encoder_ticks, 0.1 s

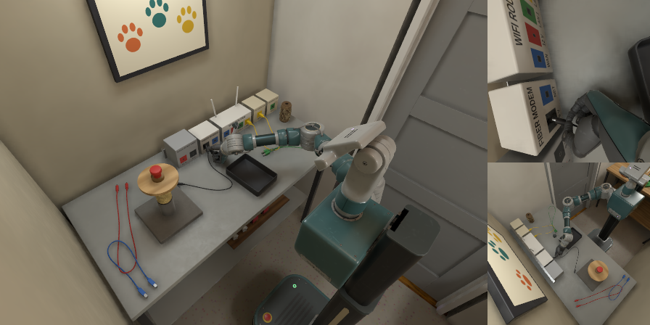R joints 78 30 -89 80 -133 57 21, 744 -69 38, 85 43 -31, -7 -49 -87, 0, tips 17 40 106, 19 51 108, 7 44 69, -10 41 61, -22 40 55. Torso joints 612. Base. Camera -37 488 961, 48 -49 -73, -70 -71 2
2934,2392,1030,2958,538,2701,2286,0,17,40,106,19,51,108,7,44,69,-10,41,61,-22,40,55,612,0,0,2048

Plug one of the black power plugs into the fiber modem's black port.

2936,2390,1031,2948,544,2698,2278,0,17,42,106,19,50,107,7,44,69,-10,41,61,-21,40,56,612,0,0,2048
